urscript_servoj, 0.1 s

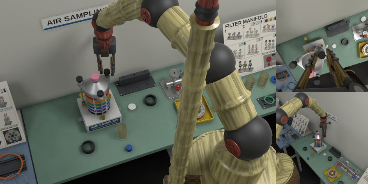R joints -37 48 22 66 0 44 -145, 605 433 259, 0 0 -100, 3 -100 0, 34. Torso joints 464. Base. Camera -508 321 1500, 62 -1 -78, -2 -100 1
servoj([-0.6443, 0.8316, 0.3816, 1.1443, 0.0022, 0.7756, -2.5337])
rq_move(190)
set_torso([0.464])
set_base([0.000, 0.000, 0.0000])

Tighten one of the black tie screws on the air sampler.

servoj([-0.6469, 0.8254, 0.3870, 1.1495, -0.0036, 0.7656, -2.8935])
